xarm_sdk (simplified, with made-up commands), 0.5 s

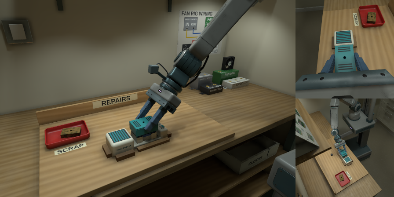R 435 432 87, -5 67 -74, 100 8 1, 52. Base. Camera -19 617 387, 84 -36 -41, -40 -92 0
arm.set_servo_cartesian([435.4, 432.4, 87.5, 179.3, -42.2, 95.3])
arm.set_gripper_position(401)
base.move(0.0, 0.0, 0.0)

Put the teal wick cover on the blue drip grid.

arm.set_servo_cartesian([435.1, 432.2, 67.5, 179.3, -42.2, 95.2])
arm.set_gripper_position(363)
